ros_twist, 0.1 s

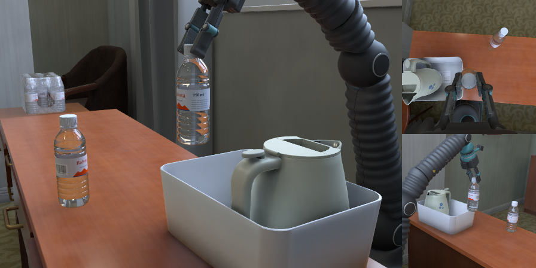R 584 17 295, 49 5 -87, 11 -99 0, 30. Camera 919 716 335, -43 -87 -24, -89 45 0

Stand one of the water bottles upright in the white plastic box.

twist: {linear: {x: -0.116, y: 0.217, z: -0.002}, angular: {x: 0.07, y: 0.00, z: 0.35}}
gripper: {position: 0.015}
